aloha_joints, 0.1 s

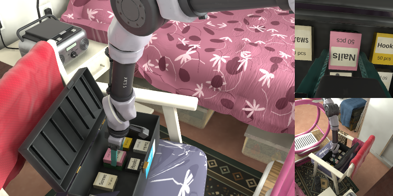R joints 95 102 -4 63 37 10 -65, 147 -677 457, 1 -14 -99, -94 -33 4, 51. Camera 612 -212 1269, -62 -44 -65, -57 82 -1
[1.656, 1.785, -0.078, 1.104, 0.647, 0.168, -1.128, 0.64]

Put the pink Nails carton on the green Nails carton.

[1.654, 1.787, -0.080, 1.101, 0.648, 0.170, -1.125, 0.61]
